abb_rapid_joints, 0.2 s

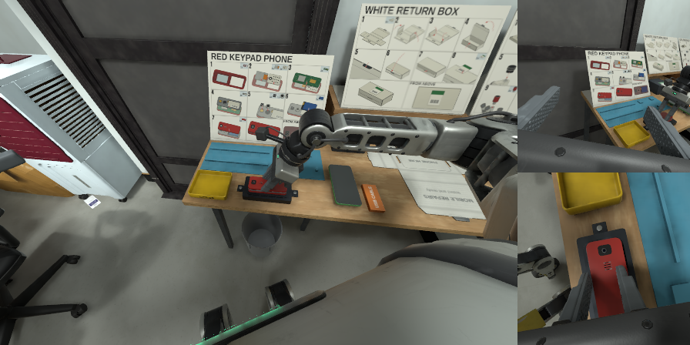R joints 59 60 -74 124 -107 64 -3, 384 -142 853, 18 39 -90, 91 -42 0, 33. L joints 7 37 30 117 -74 73 -47, 428 281 1085, 59 -80 -7, -80 -58 -13, 110. Torso joints 378. Base. Camera 112 -25 1247, 61 -21 -77, -33 -95 0
T_ROB_R: MoveAbsJ [59.3,59.7,-74.3,123.9,-107.3,63.6,-3.2], vmax, fine, tool0;
T_ROB_R: g_MoveTo 32.6;
T_ROB_L: MoveAbsJ [7.1,37.1,29.7,116.6,-73.9,72.8,-46.9], vmax, fine, tool0;
T_ROB_L: g_MoveTo 110.0;
Set_torso [378.3];
Set_base [0.0,0.0,0.0];

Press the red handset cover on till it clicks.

T_ROB_R: MoveAbsJ [59.2,59.8,-74.3,123.5,-107.8,63.3,-3.6], vmax, fine, tool0;
T_ROB_R: g_MoveTo 31.5;
T_ROB_L: MoveAbsJ [7.2,37.1,29.5,116.6,-74.0,72.7,-46.9], vmax, fine, tool0;
Set_base [0.1,-0.1,0.0];
